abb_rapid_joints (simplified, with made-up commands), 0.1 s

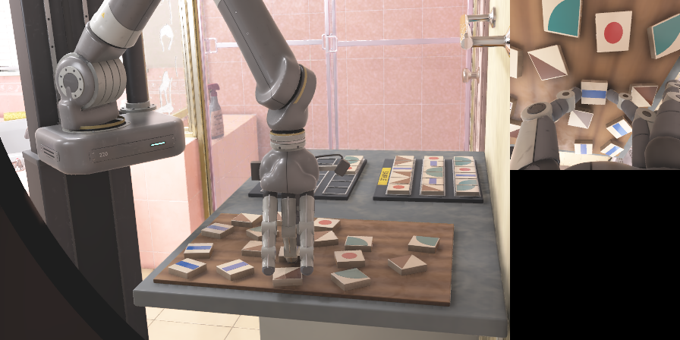R joints -27 37 -16 104 2 46 32, 587 131 32, 1 -1 -100, 75 -66 2, 43, tips 0 -36 176, 30 120 161, 0 30 178, -30 119 162. Torso joints 713. Base. Camera 1471 -527 472, -80 53 -26, 57 82 -6
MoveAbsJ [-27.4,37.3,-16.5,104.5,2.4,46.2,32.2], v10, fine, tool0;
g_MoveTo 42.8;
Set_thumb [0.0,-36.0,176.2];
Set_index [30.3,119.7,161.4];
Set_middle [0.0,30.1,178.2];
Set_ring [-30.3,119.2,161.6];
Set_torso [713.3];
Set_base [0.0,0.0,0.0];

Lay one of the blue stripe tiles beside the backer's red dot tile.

MoveAbsJ [-28.0,35.9,-17.0,104.6,1.4,47.6,32.4], v60, fine, tool0;
g_MoveTo 27.9;
Set_thumb [0.0,-31.0,175.2];
Set_index [30.3,113.7,166.4];
Set_middle [0.0,23.6,176.8];
Set_ring [-30.3,111.2,167.6];
